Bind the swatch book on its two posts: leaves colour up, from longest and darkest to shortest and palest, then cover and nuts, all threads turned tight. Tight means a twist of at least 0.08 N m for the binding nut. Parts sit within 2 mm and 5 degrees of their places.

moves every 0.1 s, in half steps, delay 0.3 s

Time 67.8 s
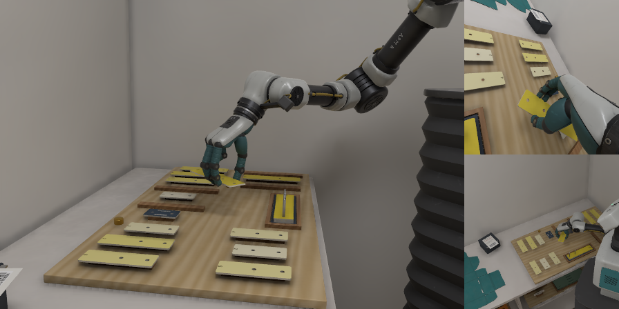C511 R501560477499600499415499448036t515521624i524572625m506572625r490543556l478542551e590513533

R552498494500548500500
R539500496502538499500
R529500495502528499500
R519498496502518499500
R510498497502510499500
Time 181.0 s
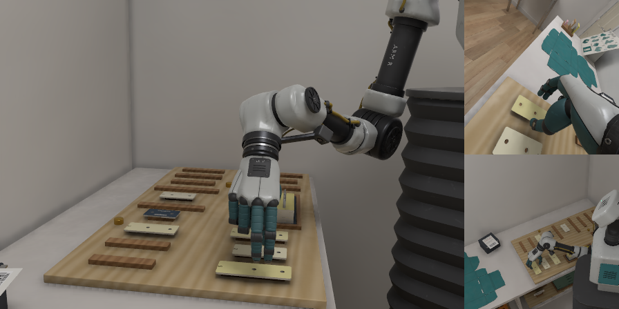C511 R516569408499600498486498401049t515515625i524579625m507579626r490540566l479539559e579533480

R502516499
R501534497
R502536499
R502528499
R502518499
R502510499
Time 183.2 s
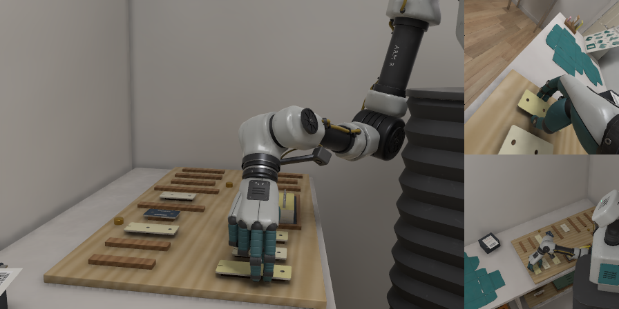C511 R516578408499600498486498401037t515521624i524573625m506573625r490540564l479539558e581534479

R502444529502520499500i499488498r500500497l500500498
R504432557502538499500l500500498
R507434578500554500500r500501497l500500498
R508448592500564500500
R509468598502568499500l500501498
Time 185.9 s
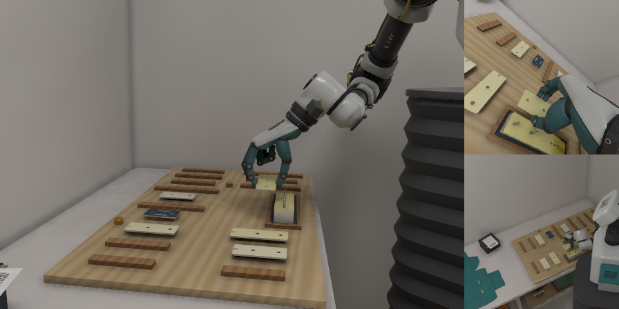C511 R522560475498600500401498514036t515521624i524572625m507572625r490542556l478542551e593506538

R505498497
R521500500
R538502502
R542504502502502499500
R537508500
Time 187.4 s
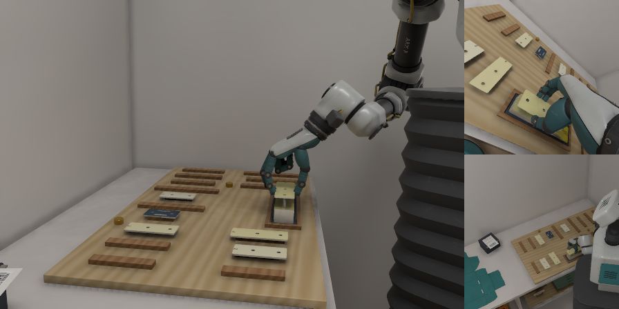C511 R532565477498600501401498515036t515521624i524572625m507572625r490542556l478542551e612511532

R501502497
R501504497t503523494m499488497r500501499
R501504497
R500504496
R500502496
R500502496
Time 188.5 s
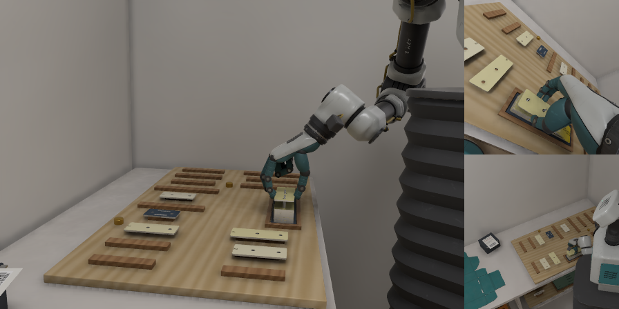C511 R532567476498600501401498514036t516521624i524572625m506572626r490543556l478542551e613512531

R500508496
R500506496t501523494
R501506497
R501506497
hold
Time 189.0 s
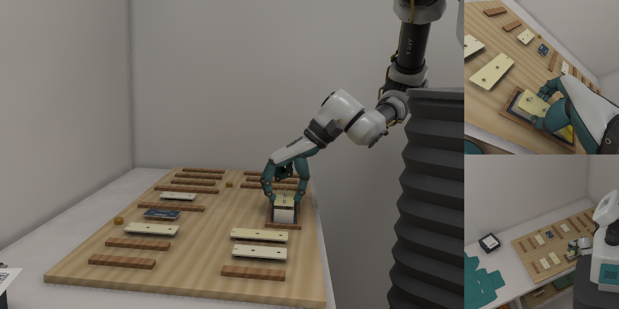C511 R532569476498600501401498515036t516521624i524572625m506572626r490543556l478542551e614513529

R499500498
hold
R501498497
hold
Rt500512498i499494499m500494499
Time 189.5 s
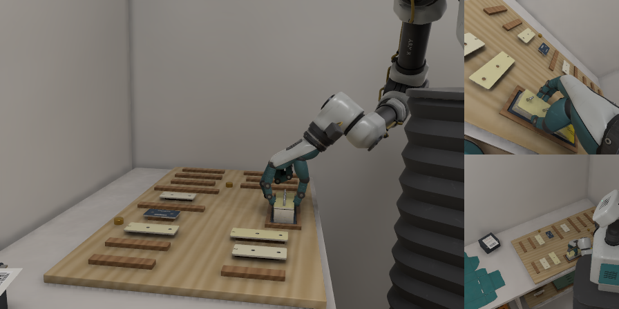C511 R532571477498600501401498515036t516521624i524572625m506572626r490543556l478542551e614513529

Rt500499500i500499500m500499500
Rt500498500i500502500m500502500
Rt500496500i500504500m500504500
Rt500495500i500506500m500507500r500499502l500499501
Rr500497503l500500503
Rt500498500m500502499r500499505l500499504
Rr500499503
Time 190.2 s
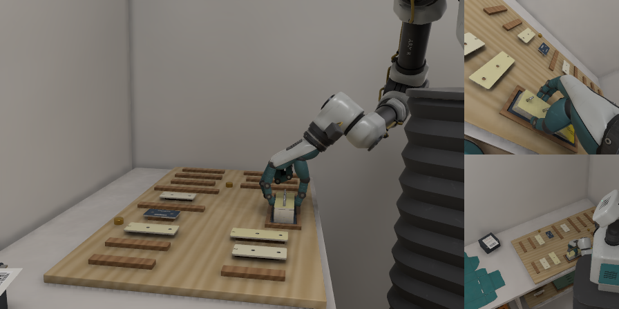C511 R532571477498600501401498515041t515518624i524575626m506575626r490543556l478542551e614513529

R501486497r500501505l501498505
R501462497r500499505
R493448483500492500500r500499505
R477452458500478500500r500500502l500500502
R464464435502462499500r500500501
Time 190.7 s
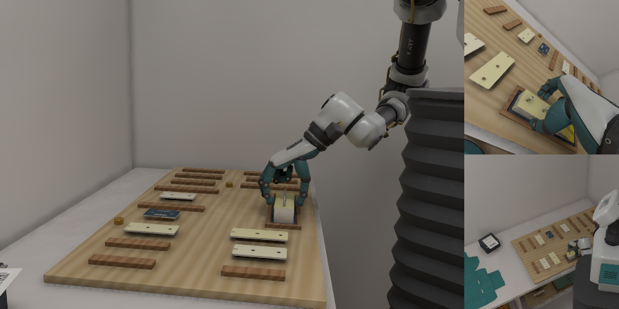C511 R532570477498600501401498515049t515514625i524579626m506579625r490541561l478540556e614513529

R461480419502448499500
R465494417500440500500
R474500425499438498500
R479500434499438498500
R484500443498438501500
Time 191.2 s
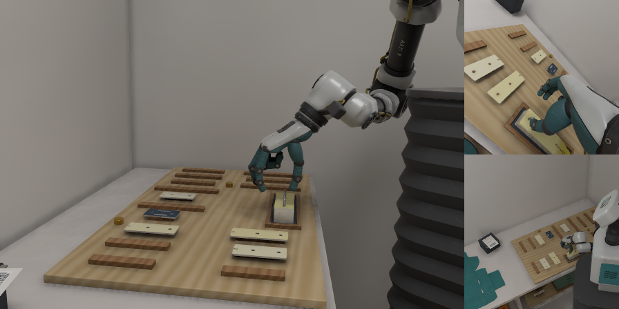C511 R527560467498600501400499493049t515514625i524579626m506579625r490540566l478539560e603516528

R489502451498438501500
R492504461499438498500
R495508471499438498500
R497516483500438500500
R499522494498442501500
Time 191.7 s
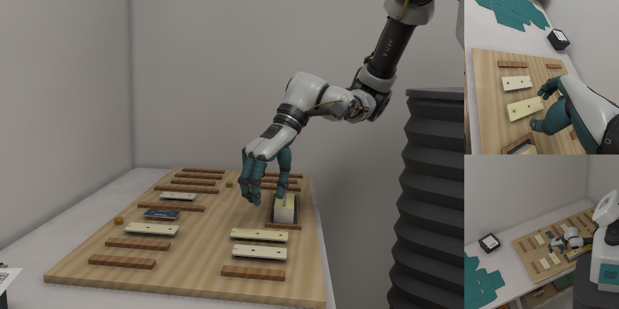C511 R520560448499600500424499435049t515514625i524579626m506579625r490540566l478539560e588517527

R501524502497450499500
R501522506499462498500
R502518508500470500500
R503512505500480500500
R503506501500490500500
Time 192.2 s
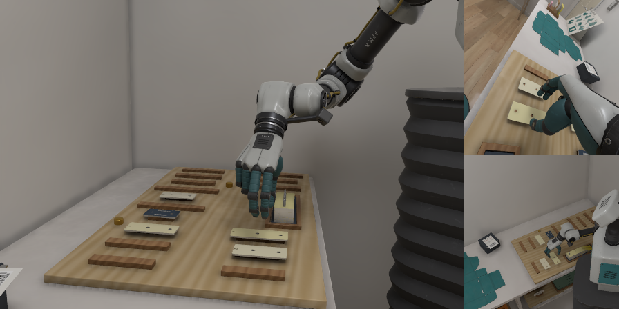C511 R519564444499600499466498406049t515514625i524579626m506579625r490540566l478539560e571507533

R502502499500496500500
hold
hold
hold
hold
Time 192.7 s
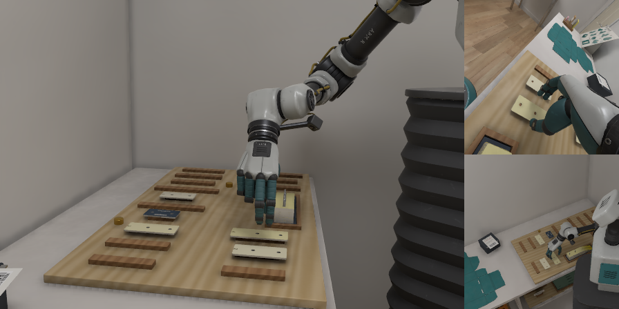C511 R519568446499600498486498401049t515514625i524579626m506579625r490540566l478539560e567504533

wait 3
R499516498
R499532498
R501534497
R501528497
R501520497
R501512497
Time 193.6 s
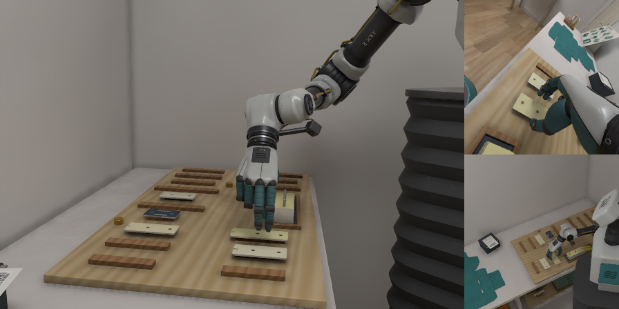C511 R519572446500600498486498401049t515514625i524579626m506579625r490540566l478539560e570508531

R501506497
R501502497
hold
hold
Rt500505500i500495500m500495500
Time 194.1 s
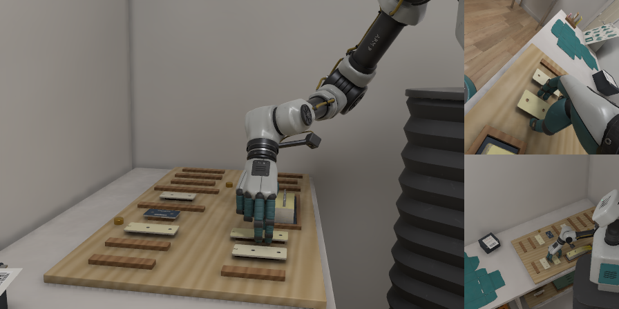C511 R519578446500600498486498401049t515514625i524579626m506579625r490540566l478539560e573513528

hold
Rt500505500i500494500
Rt500504500i500494500m500495500
Rt499500500i500494500
Rt500501500i500499500m501500500
Rt501511498i499496499m500498499r500500499l501500499
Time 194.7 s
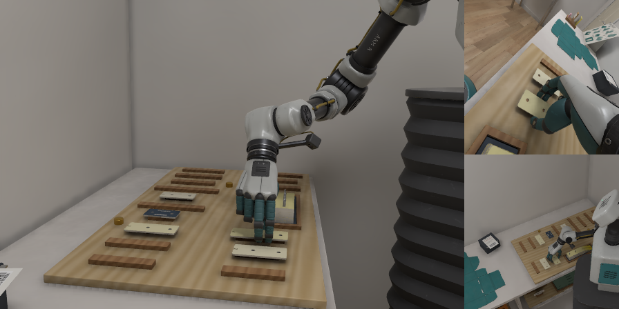C511 R519578446500600498486498401041t515518625i524575626m506574625r490540566l478539560e574513527

Rt502521496i499493498m500494498r500500497l501500497
Rt502525494i499489497m499490497
Rt502523494i499488497r500500497
R501494497t502523494i498486497m499488496r500500497l501500498
R501478497500504500500l501500498
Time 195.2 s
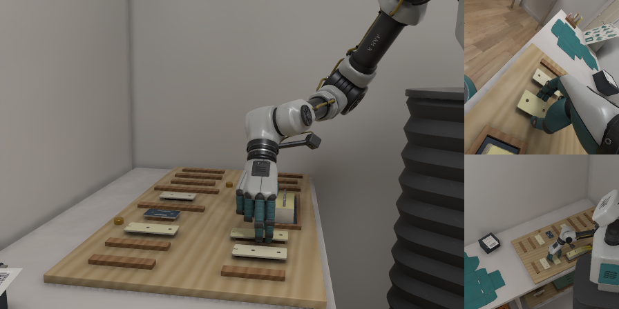C511 R519578446500600498486498401037t515520624i524572626m507573625r490540565l479539559e574513527

R498458497500512500500r500500497l500500498
R496446493500530500500i499487497m500489497r500500497l500500498
R495442491500546500500
R497448495500558500500r500501497l500501498
R497456502502564499500
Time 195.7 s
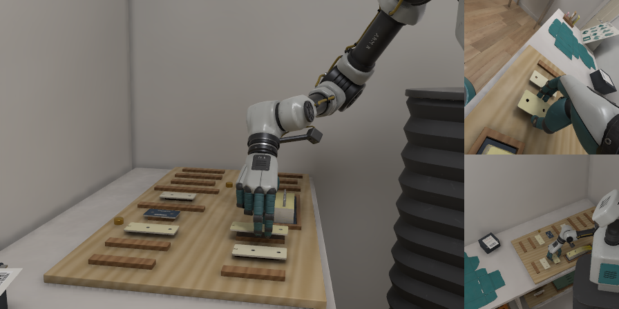C511 R519573446500600498482498402036t515521624i523572626m506572625r490540561l479540555e572510530

R498470513502566499500
R499482526500568500500r499501499l500501499
R503490542500568500500
R506496552500566500500
R507498562503566501500r500502499l500501499
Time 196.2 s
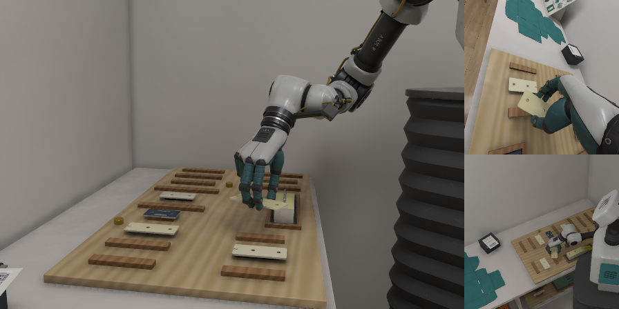C511 R518561447499600499435499424036t515521624i524572626m506572625r491541557l479540552e580512531

R510498570503566501500
R512498567502560499500
R511500560502550499500
R509502550503540501500
R509502536501530502500
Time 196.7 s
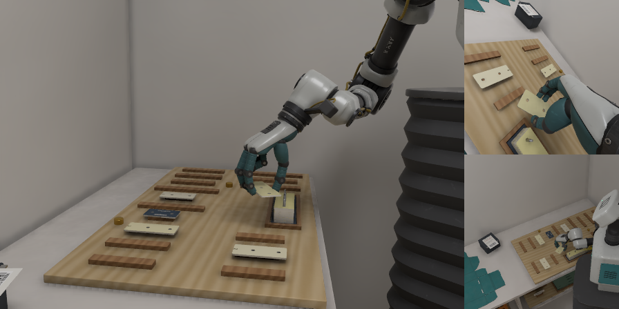C511 R519559462498600499402498478036t515521624i524572626m506572625r490543556l478542551e592512533

R507500521500520500500
R503500510502510499500
R501500502
hold
hold
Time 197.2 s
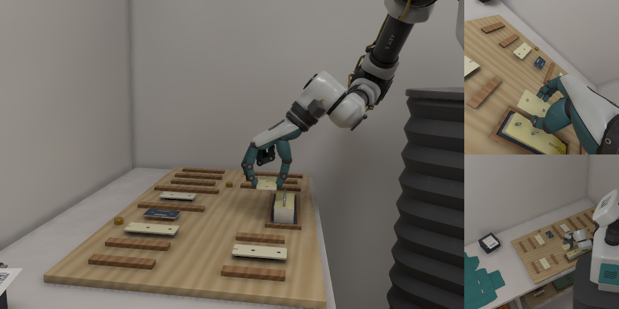C511 R522560474497600500401497511036t515521624i524572626m506572625r490543556l478542551e594507538

hold
R521500500
R540504503
R544506501
R538508502
R523510501
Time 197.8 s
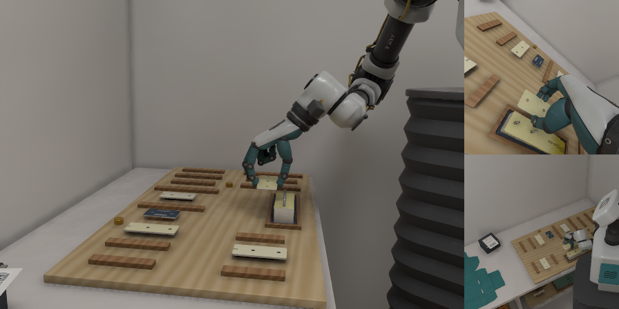C511 R523560476498600500401498514036t515521624i524572626m506572625r490543556l478542551e596507537

R512512498
R505512497
R501508497500502500500
R501504497
R501502497
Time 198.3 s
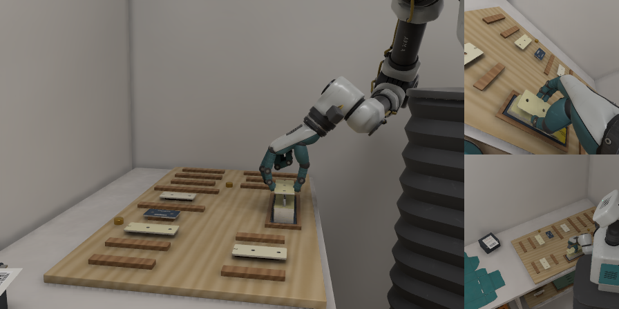C511 R532563477498600500401498514036t515521624i524572626m506572625r490543556l478542551e610510534

hold
hold
R500498496
hold
hold
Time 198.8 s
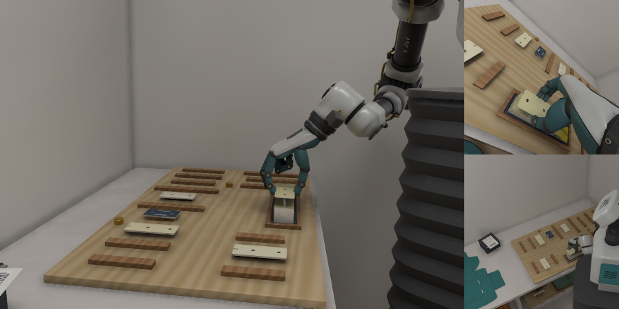C511 R532565477498600500401498515036t515521624i524572626m506572625r490543556l478542551e611510533

R501500497
R501502497
R503504496
R500504496
R500504496
R500502496
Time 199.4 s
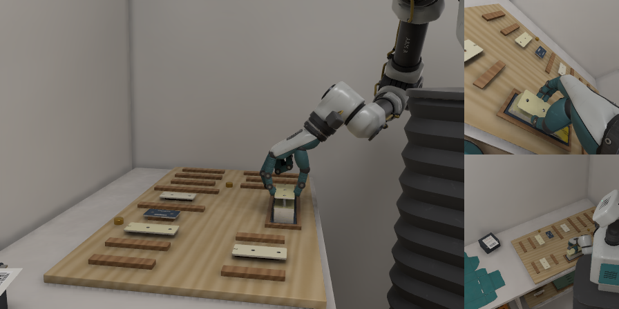C511 R532565477498600501401498515036t515521624i524572626m506572625r490543556l478542551e612511532

R501502497
R501502497
R501504497
R500504496
R500506496
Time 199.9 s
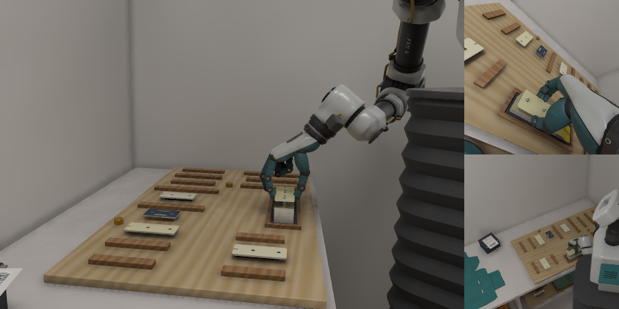C511 R532567477498600500401498515036t515521624i524572626m506572625r490543556l478542551e613511531

R501508497
R501508497
R501506497
hold
hold
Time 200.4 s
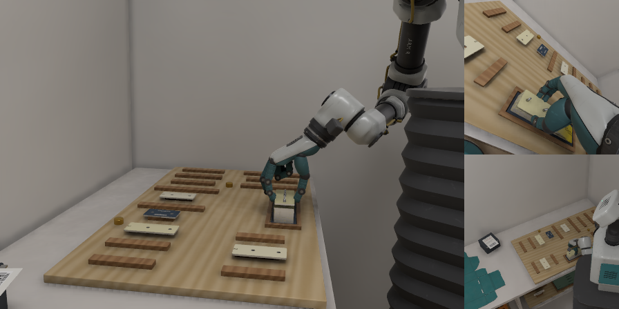C511 R532569477498600500401498515036t515521624i524572626m506572625r490543556l478542551e613512530

hold
Rt502512498i499493499m500494499
Rt500501500i500499500m500499500
Rt500498500i500502500m500502500
Rt500496500i500504500m500504500
Rt500495500i500507500m500506500r500499502l500499501
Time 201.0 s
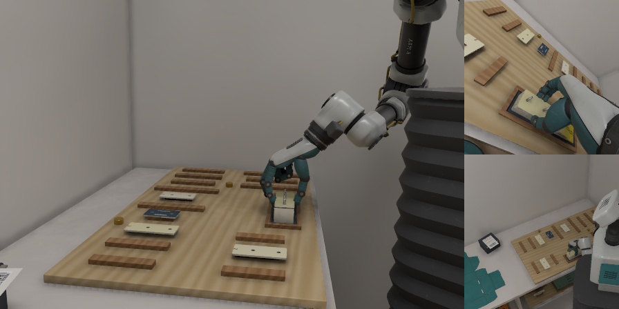C511 R532570477498600500401498515036t515521624i524572626m506572625r490543556l478542551e614513529

Rr500496504l501498505
Rt500498500i500503500r500499505l500499503
Rr500499503l501498505
R499486498r500501505l501499504
R501462497i500499500
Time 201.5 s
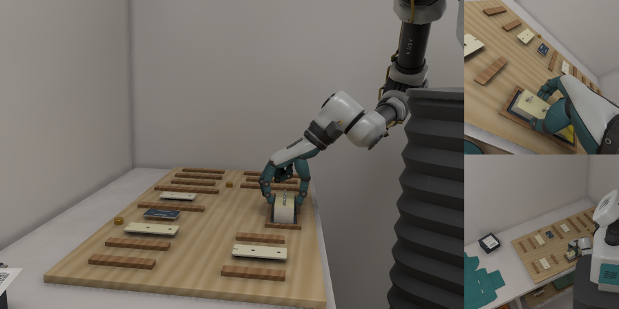C511 R532570477498600500401498515047t515515625i524578626m507578625r490542557l478542552e614513529

R488450484502492499500l500500502
R468454459502478499500t500501500r500500502l500500502
R446468441502466499500
R430484432500458500500r500499501
R420496435500452500500r500499501
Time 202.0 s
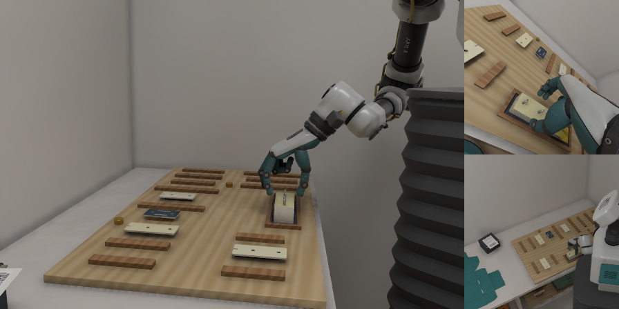C511 R531564476498600501401498512050t515514625i524579626m507579626r490541564l479539558e610511532

R415498442499446498500
R413500450499442498500
R409500457500442500500
R411498463498442501500
R417496471498444501500
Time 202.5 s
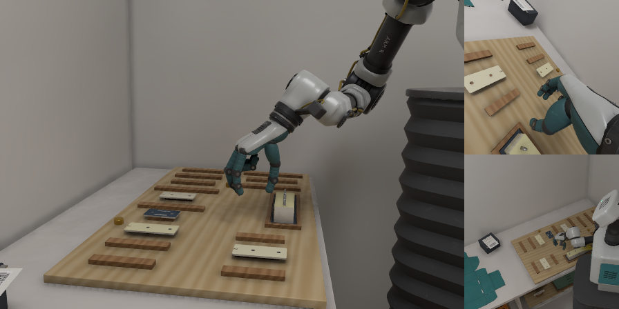C511 R512560460499600500404499471049t515515625i524579626m507579626r490540566l479539560e583511532

R427498479498450501500
R434500484498456501500
R442502491500460500500
R446504494500462500500
R449510494498462501500
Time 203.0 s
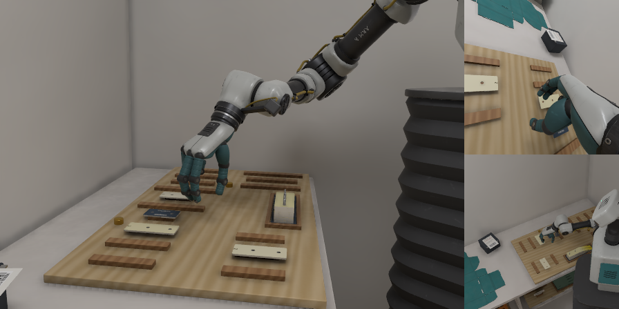C511 R489560452499600500432499427049t515515625i524579626m507579626r490540566l479539560e559504529

R452516497498462501500
R458518498500464500500
R461520499501466502500
R470518500499472503500
R481512499498480501500
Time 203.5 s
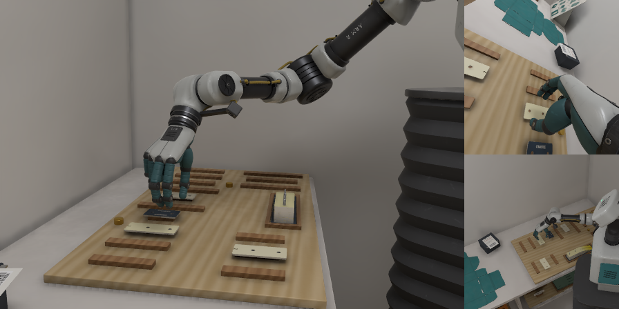C511 R473563450500600499462499407049t515515625i524579626m507579626r490540566l479539560e548506516

R488506500500486500500
R496504500501492502500
R498500501
hold
R503496501500500500500
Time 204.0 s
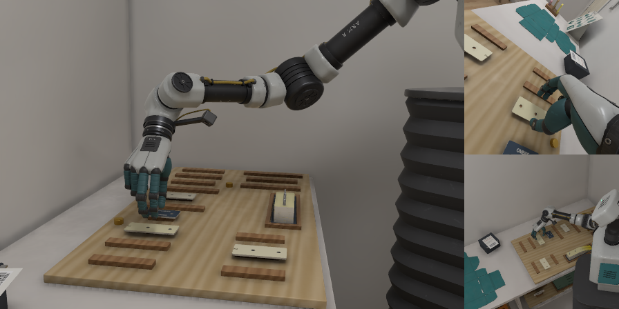C511 R465568450500600498485498401049t515515625i524579626m507579626r490540566l479539560e540508502

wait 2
R502496499
R502498499
R502514499
R502530499
R503532498
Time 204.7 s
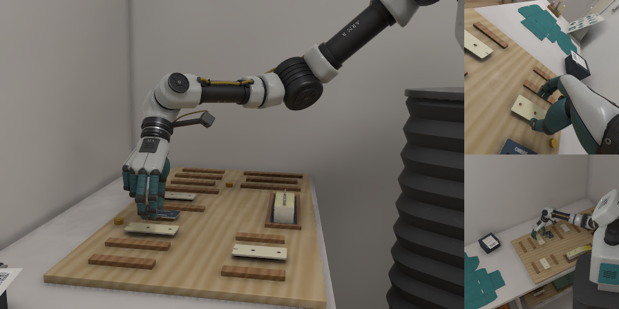C511 R465569451500600498486498401049t515515625i524579626m507579626r490540566l479539560e540508501

R502526499
R502518499
R503510498
R503504498
R503500501
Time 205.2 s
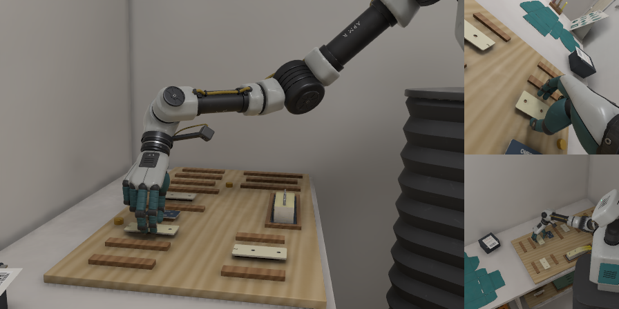C511 R465577451500600498486498401049t515515625i524579626m507579626r490540566l479539560e540510497

hold
hold
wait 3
R504494500
hold
hold
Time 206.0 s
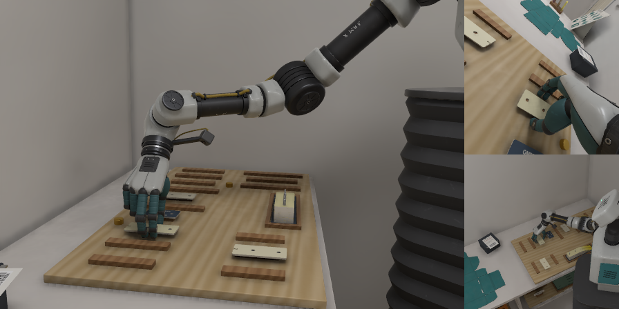C511 R465578451500600498486498401049t515515625i524579626m507579626r490540566l479539560e540510496

hold
Rt500505500i500494500m500495500
hold
Rt500505500i500494500m500495500
Rt500504500i500493500m500495500
Rt500499500i500499500m500495500
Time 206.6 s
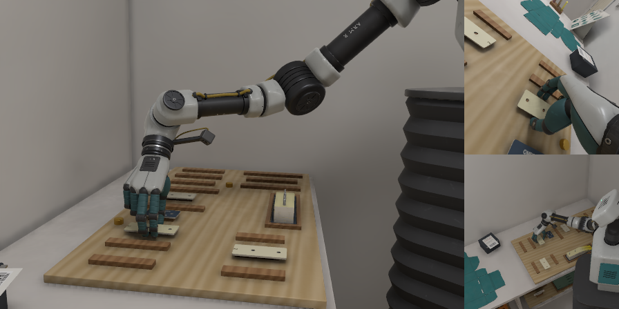C511 R465578451500600498486498401044t515517625i524576626m507577626r490540566l479539560e540510496

Rt500501499i499497499m500499499
Rt501511498i499494498m500497498r500500499l500500499
Rt501521496i499491498m499494498r500500497l500500497
Rt502526494i499488497m499490497l501500497
Rr500500497
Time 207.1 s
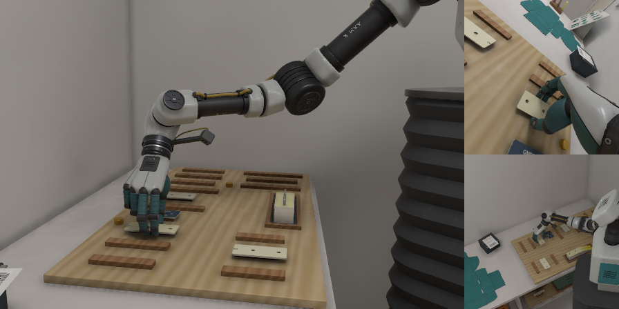C511 R465578451500600498486498401039t515517624i524571626m507572625r490540566l479539560e540510496

Ri498487497m500489497r500500497l501501498
Rl500500498
R504484500500502500500r500500497l500500498
R507464501500506500500r500500497l500500498
R515450503503516501500
R529444502502528499500r500501497l500501498
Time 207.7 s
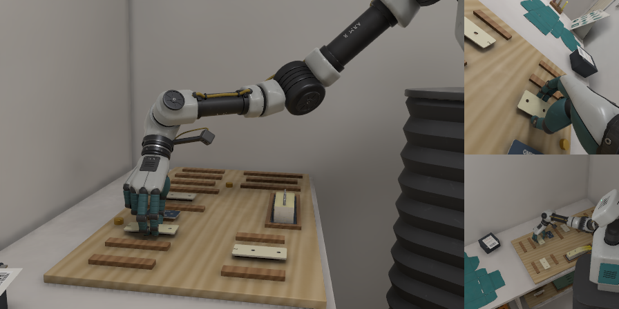C511 R465578451500600498486498401036t515520624i524571625m506572625r490540562l479540556e540510496

R540446503500536500500
R545452502500540500500
R545462502500540500500i499487497r499501499l500501498
R543474503499540498500
R547484506499542498500
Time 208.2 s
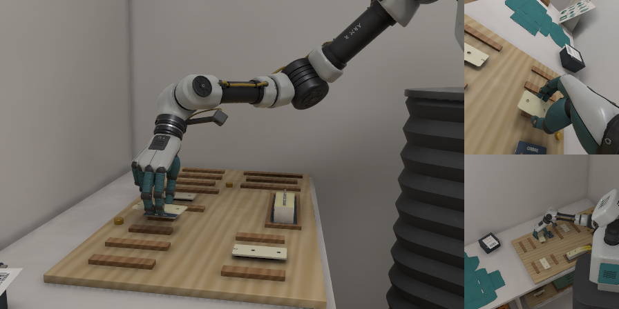C511 R469567451500600499471499404036t515520624i523571625m506572625r490540558l479540553e546508512

R551490508500542500500r500502499
R555494513500544500500
R558496518500546500500
R567498525500552500500
R574500530500560500500
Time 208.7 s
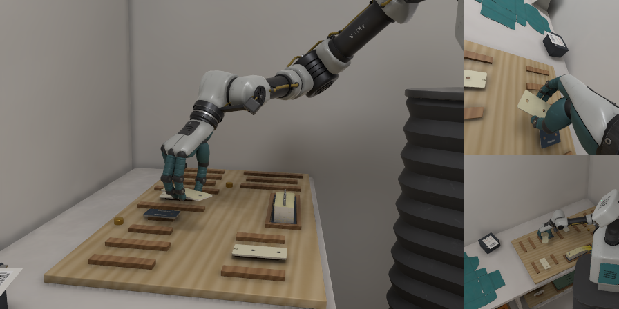C511 R483560453499600499434499425036t515520624i524571625m506572625r490542556l478542551e555502528

R583500538500564500500
R587498550500564500500
R582498553500558500500
R571500549500550500500
R555500540502538499500
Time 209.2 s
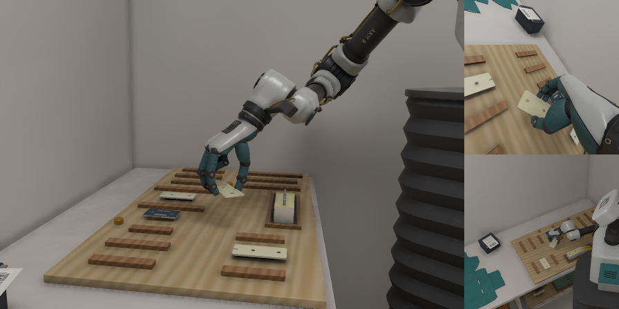C511 R502560461498600500405498467036t515520624i524571625m506572625r490543556l478542551e572504536

R543500531502528499500
R527500519502518499500
R515500510502510499500
R509500504
R503498498500502500500
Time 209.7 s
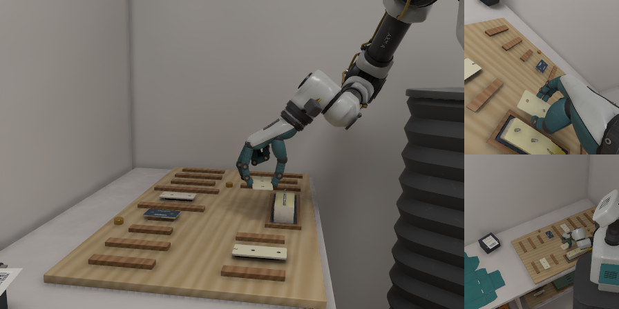C511 R520560474498600500400498509036t515520624i524571625m506572625r490543556l478542551e591506538

hold
hold
hold
hold
hold
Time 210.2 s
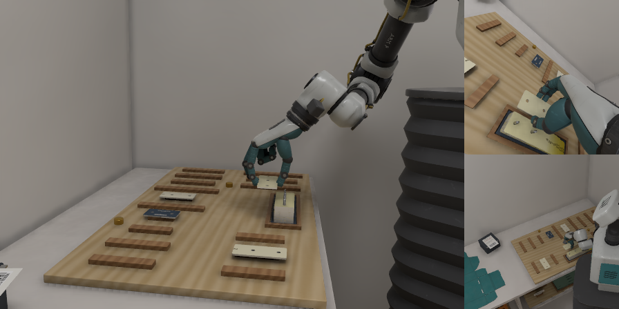C511 R522560476498600500401498514036t515520624i524571625m506572625r490543556l478542551e594506538

R499500494
hold
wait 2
R520502498
R538504502
R542506502502502499500
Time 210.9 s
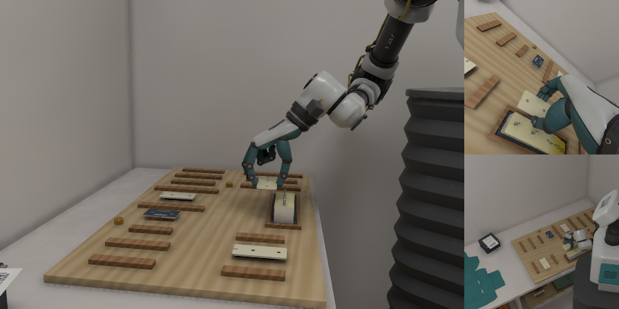C511 R522560475498600500401498514036t515520624i524571625m506572625r490543556l478542551e594507538

R537508500
R525510500
R513512499
R503510498
R501508497
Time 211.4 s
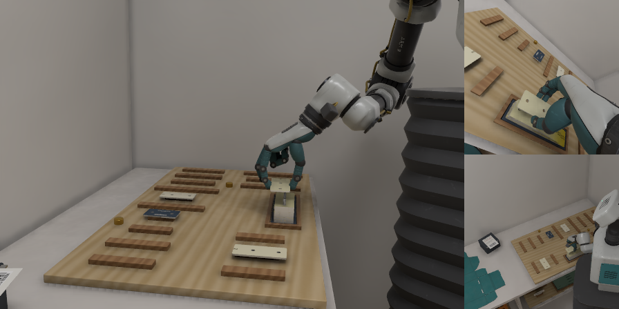C511 R529561476498600501401498515036t515520624i524571625m506572625r490543556l478542551e607510534

R500506496
hold
hold
R501498497
hold
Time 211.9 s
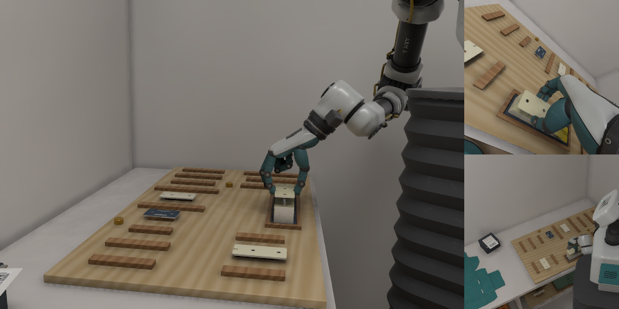C511 R532565477498600501401498515036t515520624i524571625m506572625r490543556l478542551e611511532

hold
R501500497
R501502497
R502502495500502500500
R500504496
R501504497
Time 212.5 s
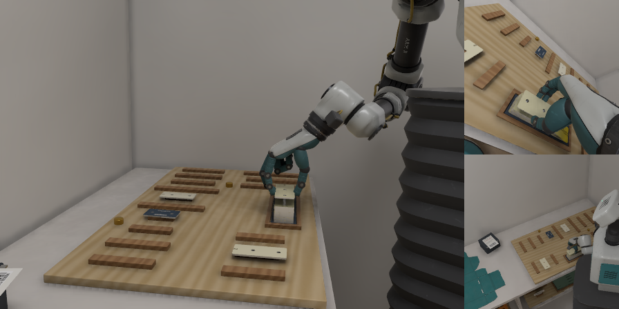C511 R532565477498600501401498515036t515520624i524571625m506572625r490543556l478542551e611511532

R501502497
R501502497
R501502497
R501504497
R500504496
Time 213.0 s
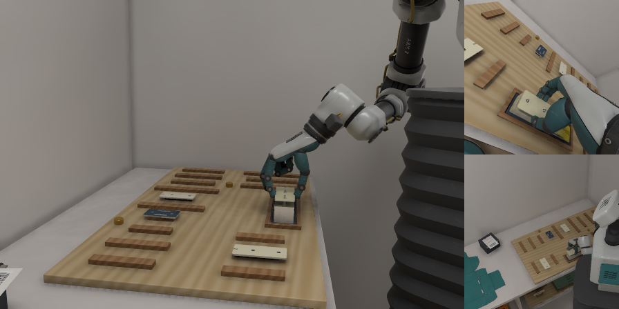C511 R532566477498600501401498516036t515520624i524571625m506572625r490543556l478542551e612512530

R500504496
R501504497
R501504497
R501504497
hold
